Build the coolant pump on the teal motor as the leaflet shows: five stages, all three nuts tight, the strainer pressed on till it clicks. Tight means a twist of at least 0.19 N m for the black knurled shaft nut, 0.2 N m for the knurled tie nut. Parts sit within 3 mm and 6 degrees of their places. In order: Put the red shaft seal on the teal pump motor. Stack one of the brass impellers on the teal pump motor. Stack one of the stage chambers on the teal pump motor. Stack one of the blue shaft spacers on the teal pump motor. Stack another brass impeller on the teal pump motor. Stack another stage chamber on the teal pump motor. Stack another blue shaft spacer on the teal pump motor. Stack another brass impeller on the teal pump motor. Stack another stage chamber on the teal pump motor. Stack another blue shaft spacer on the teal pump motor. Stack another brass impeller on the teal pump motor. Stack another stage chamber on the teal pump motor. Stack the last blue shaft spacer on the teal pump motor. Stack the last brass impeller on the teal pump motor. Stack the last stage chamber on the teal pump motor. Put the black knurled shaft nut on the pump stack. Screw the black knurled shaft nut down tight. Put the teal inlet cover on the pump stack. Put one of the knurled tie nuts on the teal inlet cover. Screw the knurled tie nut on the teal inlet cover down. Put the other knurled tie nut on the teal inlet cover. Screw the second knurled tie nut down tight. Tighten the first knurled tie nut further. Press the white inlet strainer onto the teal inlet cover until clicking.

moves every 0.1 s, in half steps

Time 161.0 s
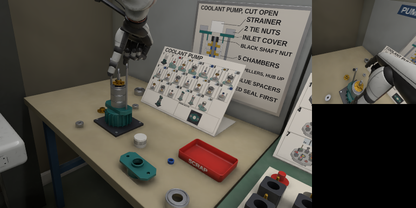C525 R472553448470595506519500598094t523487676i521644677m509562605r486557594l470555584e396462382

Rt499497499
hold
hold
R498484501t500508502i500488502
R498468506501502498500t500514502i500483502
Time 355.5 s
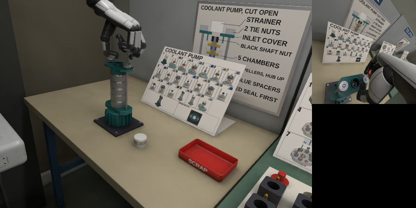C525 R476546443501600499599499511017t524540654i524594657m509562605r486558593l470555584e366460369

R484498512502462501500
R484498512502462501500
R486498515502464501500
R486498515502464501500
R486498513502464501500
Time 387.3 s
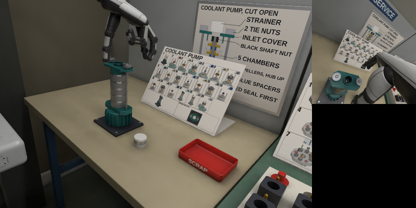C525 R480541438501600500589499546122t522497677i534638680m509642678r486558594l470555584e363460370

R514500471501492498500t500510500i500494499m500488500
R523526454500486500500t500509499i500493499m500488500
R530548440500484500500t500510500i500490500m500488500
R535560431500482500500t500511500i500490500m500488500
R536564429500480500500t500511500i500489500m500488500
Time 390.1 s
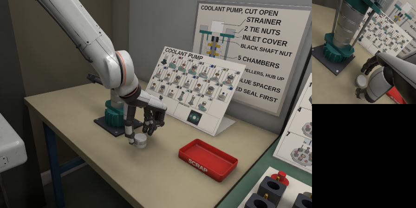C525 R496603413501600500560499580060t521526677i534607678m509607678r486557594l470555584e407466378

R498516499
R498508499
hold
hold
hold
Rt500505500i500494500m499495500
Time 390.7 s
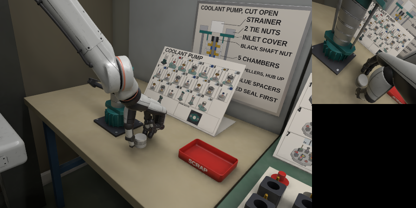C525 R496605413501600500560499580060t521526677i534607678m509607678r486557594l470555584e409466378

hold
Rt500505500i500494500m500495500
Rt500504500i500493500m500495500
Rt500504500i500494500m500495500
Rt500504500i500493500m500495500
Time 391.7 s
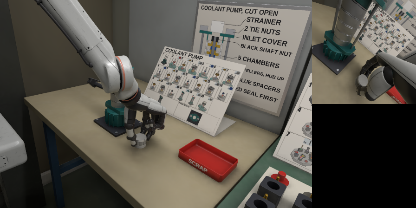C525 R496605413501600500560499580039t521533677i534592678m509593678r486557594l470555584e409466378

Rt502527494i498486497m500490496r500500496l501500496
Rt503535490i497483495m499486494r500500496
R498490499t503533490r500500496l501501496
R498474499t503533490i497481494m499485494r500500496l501501496
R500456500r500500496
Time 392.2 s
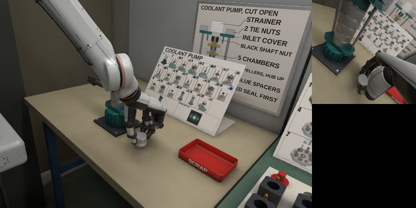C525 R496603413501600500560499580035t521536677i534591679m508592678r486557588l470556579e407465378

R500444500r500501496l500501497
R498438499r499501496l500501497
R498436501
R500436500r499501497l500501497
R500434500
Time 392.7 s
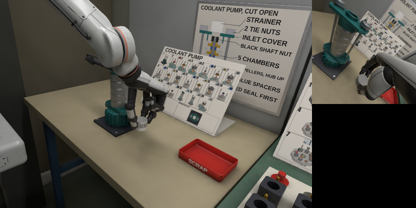C525 R495587413502600500560499580034t521536677i534591679m508592678r486558582l470558574e395462378

R500436500
R500436500r500502498l500501499
R500436500
R498434499
R498436501r500502499
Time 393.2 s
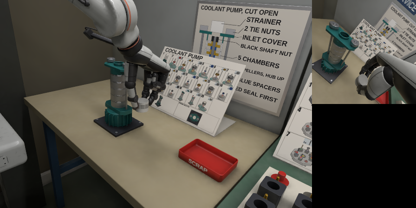C525 R495569413502600500560499580034t521536677i534591679m508592678r486560580l469559572e386460377

R499434502
R496434507
R490432516
R480426530499502502500
R467422547499506502500
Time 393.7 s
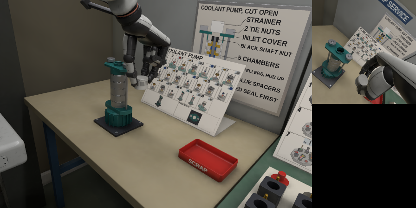C525 R493551417501600500561499579034t521536677i534591679m508592678r486561579l469559572e377460376

R459418560500506500500
R454420564500506500500
R450434572500508500500
R443456582502508501500
R442486584501508502500
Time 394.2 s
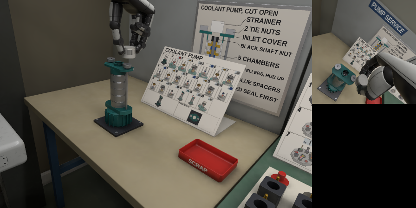C525 R480532435502600500567499575034t521536677i534591679m508592678r486561579l469559572e364460372

R446512579501508502500
R459530560502506501500
R480538528
R494530507
hold
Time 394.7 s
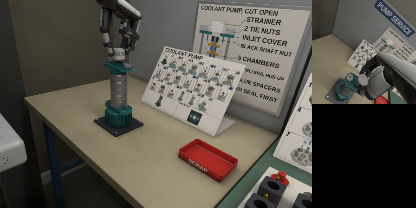C525 R471539448501600500570500572034t521536677i534591679m508592678r486561579l469559572e363461369

R501502498
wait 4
R501500498
hold
hold
hold
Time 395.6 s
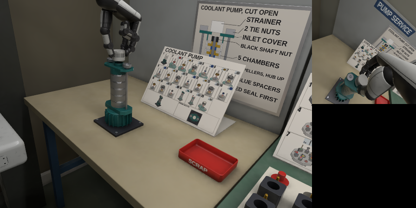C525 R471540448501600500570499572034t521536677i534591679m508592678r486561579l469559572e363461369

R501504498
R501510496
R499512496
R499512498
R501510498
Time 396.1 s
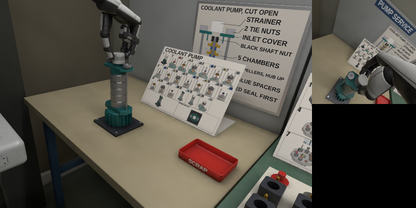C525 R471543447501600500570499572034t521536677i534591679m508592678r486561579l469559572e363461370

R500512500
R500510500
R498510499
R501508498
R501508498
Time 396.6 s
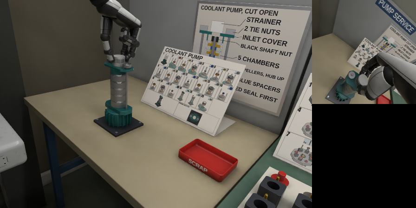C525 R471545447501600501570499572034t521536677i534591679m508592678r486561579l469559572e364460370

hold
R498508499
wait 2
R500504500
R500500500t505533490i497481494m500486495
R500498500
R500494500
hold
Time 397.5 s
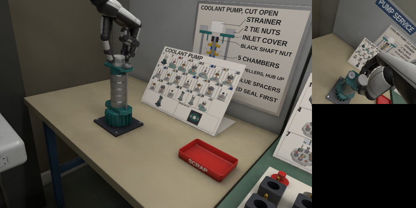C525 R471544447501600500570499572034t521536677i534591679m508592678r486561579l469559572e364461370

hold
R498498499t502517496i498490497m500493497
Rt500501500i500500501m500499500
R498500499t500499500i500501500m500501500
Rt500499500i500501500m500501500
Rt500499499i500502499m500502499
Rt500498500i500502500m500502500
Rt501493500i500511499m500509500r500498505l501498504
R501496498t501489500i499515499m500513500l500498504
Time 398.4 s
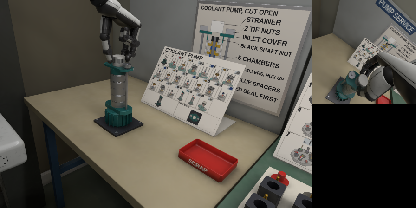C525 R471544448501600500570499572046t521531677i534597679m508598678r486560581l469558573e363460370

R501486498t500488500i499515500m501514500r500497509l501498508
R501472498t500494500r500499506
R499450498i500503500r500500505l500500504
R495432495r500500503l500500502
R487422486r500500503l500500502
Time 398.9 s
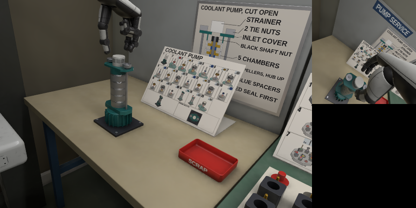C525 R471534447501600501570499572070t521521677i533612678m509612678r486558590l469557582e361461369

R477422477r500500503l501500502
R469426469r500499502
R466434464l501499501
R473450470l500499501
R484470481
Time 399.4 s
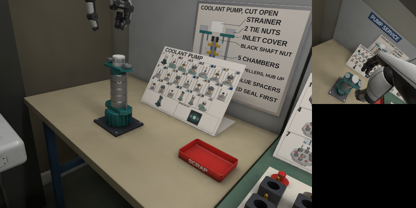C525 R463516440502600501570498571070t521521677i533612678m509612678r486557594l470556584e352463364

R494488492
hold
hold
R501500498
hold
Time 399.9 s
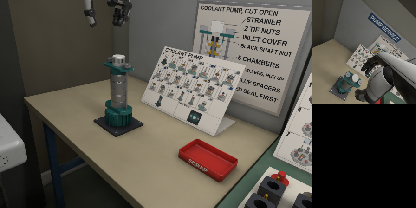C525 R462514439501600500570499572070t521521677i533612678m509612678r486557594l469555584e351463364

hold
hold
hold
hold
hold
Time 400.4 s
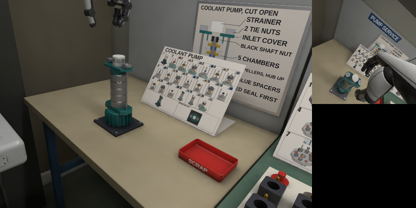C525 R462514438501600500570499572070t521521677i533612678m509612678r486557594l469555584e351463364

hold
hold
hold
hold
hold
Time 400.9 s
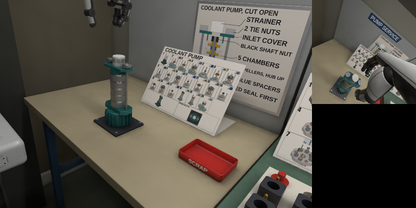C525 R462514438501600500570499572070t521521677i533612678m509612678r486557594l469555584e351463364

done
